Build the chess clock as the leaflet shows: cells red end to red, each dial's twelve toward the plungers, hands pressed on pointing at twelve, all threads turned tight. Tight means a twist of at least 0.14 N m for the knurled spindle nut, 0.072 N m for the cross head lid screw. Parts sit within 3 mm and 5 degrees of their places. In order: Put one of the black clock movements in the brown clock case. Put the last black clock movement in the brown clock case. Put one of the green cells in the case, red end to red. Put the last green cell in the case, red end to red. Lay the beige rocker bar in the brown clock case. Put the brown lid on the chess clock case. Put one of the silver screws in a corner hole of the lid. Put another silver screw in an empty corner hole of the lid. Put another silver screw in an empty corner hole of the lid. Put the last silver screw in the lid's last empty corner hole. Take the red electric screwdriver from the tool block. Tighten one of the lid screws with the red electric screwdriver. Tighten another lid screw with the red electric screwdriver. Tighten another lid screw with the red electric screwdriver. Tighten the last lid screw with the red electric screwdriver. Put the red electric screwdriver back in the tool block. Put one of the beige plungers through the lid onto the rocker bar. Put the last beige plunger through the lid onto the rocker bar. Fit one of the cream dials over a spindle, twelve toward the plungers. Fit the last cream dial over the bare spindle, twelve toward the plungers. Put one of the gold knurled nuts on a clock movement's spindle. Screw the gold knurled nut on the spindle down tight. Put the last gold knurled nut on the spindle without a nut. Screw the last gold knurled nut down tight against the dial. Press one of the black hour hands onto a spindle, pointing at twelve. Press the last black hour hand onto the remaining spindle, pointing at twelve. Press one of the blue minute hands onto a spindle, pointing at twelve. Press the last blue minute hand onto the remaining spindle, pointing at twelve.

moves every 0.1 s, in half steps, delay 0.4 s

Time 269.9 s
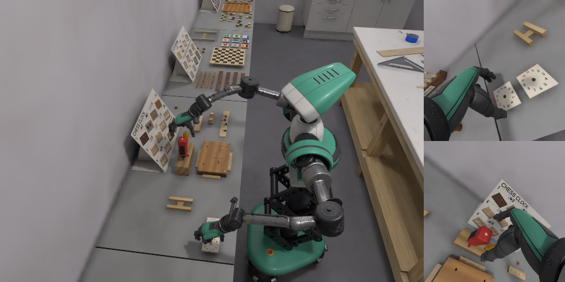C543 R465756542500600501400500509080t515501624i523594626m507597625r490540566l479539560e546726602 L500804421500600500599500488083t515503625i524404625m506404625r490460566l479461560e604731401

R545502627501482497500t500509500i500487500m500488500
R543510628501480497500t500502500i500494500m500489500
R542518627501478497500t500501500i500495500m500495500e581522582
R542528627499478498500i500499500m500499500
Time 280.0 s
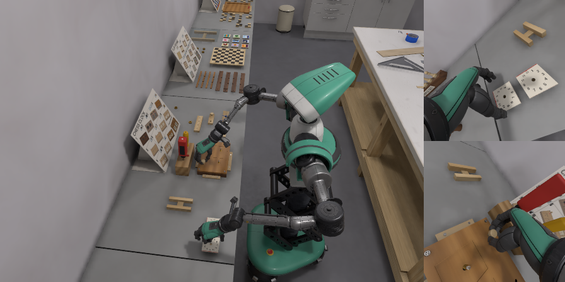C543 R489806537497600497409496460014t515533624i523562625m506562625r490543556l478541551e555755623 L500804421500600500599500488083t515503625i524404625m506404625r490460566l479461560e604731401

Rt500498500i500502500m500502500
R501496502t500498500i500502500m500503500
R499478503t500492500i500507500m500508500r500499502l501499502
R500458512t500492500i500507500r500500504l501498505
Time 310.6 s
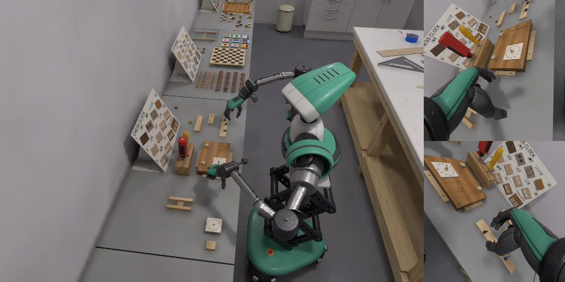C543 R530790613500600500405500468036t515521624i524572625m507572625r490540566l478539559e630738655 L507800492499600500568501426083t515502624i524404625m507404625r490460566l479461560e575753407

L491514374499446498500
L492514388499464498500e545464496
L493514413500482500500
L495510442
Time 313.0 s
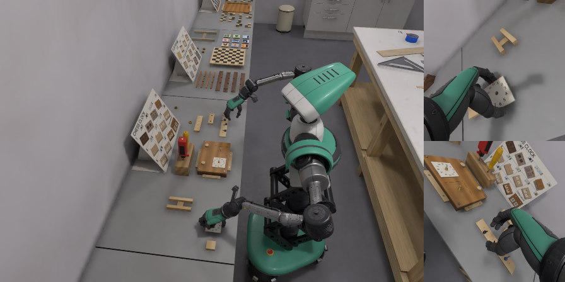C543 R530790613500600500405500468036t515521624i524572625m507572625r490540566l478539559e630738655 L503815445501600500599499489070t515496624i524411625m506411625r490460566l479461559e595736401

Lt501490500r500500497
Li499505500r500500497l500500498
hold
L500498500r500499497l500500498
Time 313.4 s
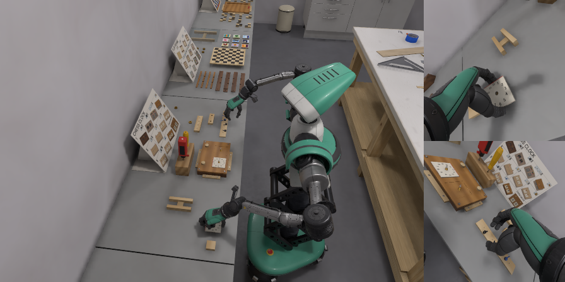C543 R530790613500600500405500468036t515521624i524572625m507572625r490540566l478539559e630738655 L503815446501600500599499489069t515496624i524412625m507412625r490460561l480461555e595736401

L500490500
L502478503
L504466521r499499499l500499499
L504460549
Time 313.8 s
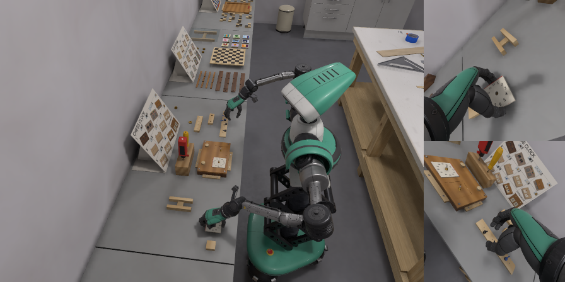C543 R530790613500600500405500468036t515521624i524572625m507572625r490540566l478539559e630738655 L503815446501600500599499489069t515496624i523412625m507412625r491460559l479461554e595736401

L506464586
L507472615r500499499l500499499
L509478630
L509482633
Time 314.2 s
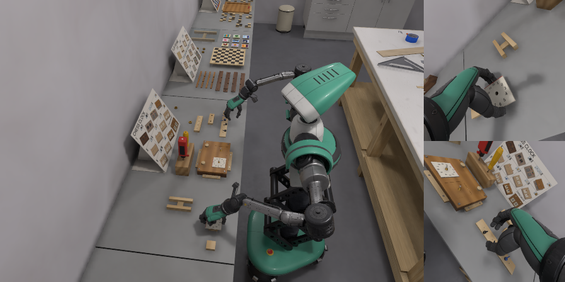C543 R530789613500600500405500468036t515521624i524572625m507572625r490540566l478539559e630738655 L504809450500600500599500489069t515496624i523412625m507412625r490459557l479460552e595736401

L507486634e400584543
L508488636e392582561
L508490636e390576581
L510492635e395570597
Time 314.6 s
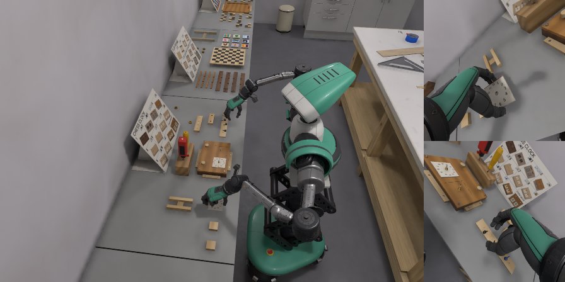C543 R530790613500600500405500468036t515521624i524572625m507572625r490540566l478539559e630738655 L505804475500600500599500489069t515496624i523412625m507412625r490458556l478459551e581749404

L508494636e401558610
L509494637e410546621
L509494637e423534627
L511496636e436524633
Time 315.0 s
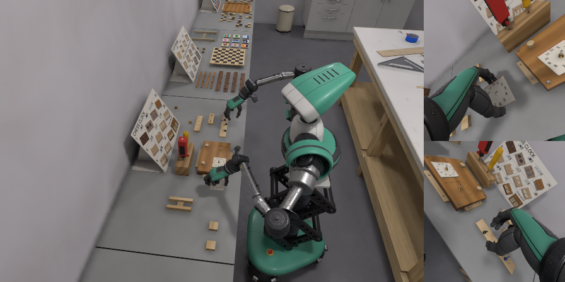C543 R530790613500600500405500468036t515521624i524572625m507572625r490540566l478539559e630738655 L508802507501600500599499489069t515496624i523412625m507412625r490458556l478459551e559765419

L511498636e449514635
L510500635501500502500e461508632
L509502626e476502622
L507504611e489498608
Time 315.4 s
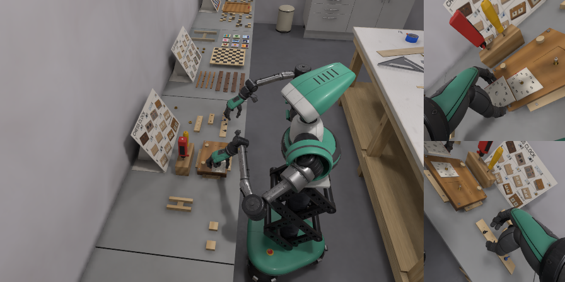C543 R530790613500600500405500468036t515521624i524572625m507572625r490540566l478539559e630738655 L510801535501600500599499489069t515496624i523412625m507412625r490458556l478459551e543772446

L505506584501500502500e495496580
L504506556
L502504527
hold
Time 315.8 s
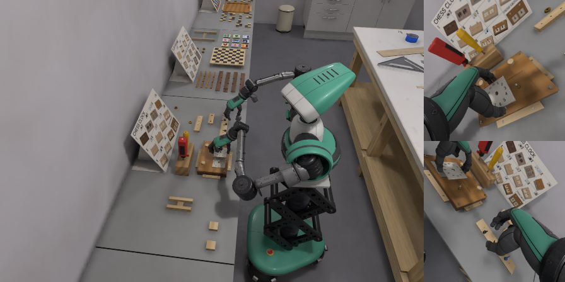C543 R530789613500600500405500468036t515521624i524572625m507572625r490540566l478539559e630738655 L511801558500600499599500490069t515496624i523412625m507412625r490458556l478459551e537773471

L500500500
hold
hold
hold
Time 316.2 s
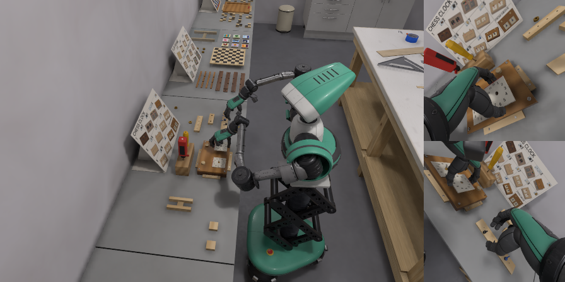C543 R530790613500600500405500468036t515521624i524572625m507572625r490540566l478539559e630738655 L512802566500600500599500490069t515496624i523412625m507412625r490458556l478459551e537772479

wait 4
L500512500500502500500
L502526499497502499500
L501528497497502499500
L500520500
